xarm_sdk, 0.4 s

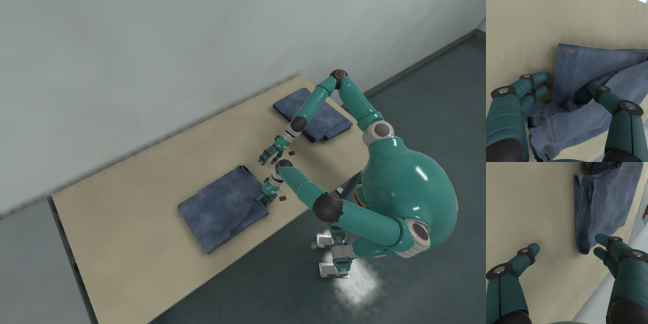R 553 -191 66, 52 44 -73, 57 46 68, 85, tips 0 -52 145, 12 50 146, -12 50 146. L 579 20 33, 33 26 -91, 70 57 42, 62, tips 0 41 145, 12 -38 147, -12 -38 147. Base. Camera 659 579 1195, 1 -56 -83, -100 -6 3
right.set_servo_cartesian([552.6, -190.7, 66.0, 137.3, -0.6, 129.4])
right.set_gripper_position(572)
right.move_thumb(0.0, -51.7, 145.5)
right.move_index(11.5, 50.4, 146.5)
right.move_middle(-11.5, 50.0, 146.5)
left.set_servo_cartesian([578.7, 20.1, 33.1, 155.1, 0.1, 129.2])
left.set_gripper_position(418)
left.move_thumb(0.0, 41.0, 145.3)
left.move_index(11.5, -38.2, 146.6)
left.move_middle(-11.5, -38.0, 146.6)
base.move(0.0, 0.0, 0.0)

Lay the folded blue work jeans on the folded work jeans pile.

right.set_servo_cartesian([552.6, -190.7, 65.9, 137.3, -0.6, 129.4])
right.set_gripper_position(573)
right.move_thumb(0.0, -51.9, 145.5)
right.move_index(11.5, 50.7, 146.5)
right.move_middle(-11.5, 50.9, 146.3)
left.set_servo_cartesian([580.4, 20.6, 30.1, 157.6, 0.1, 129.2])
left.set_gripper_position(428)
left.move_thumb(0.0, 40.7, 145.3)
left.move_index(11.5, -40.2, 146.6)
left.move_middle(-11.5, -40.0, 146.5)
base.move(0.1, 0.1, 0.0)
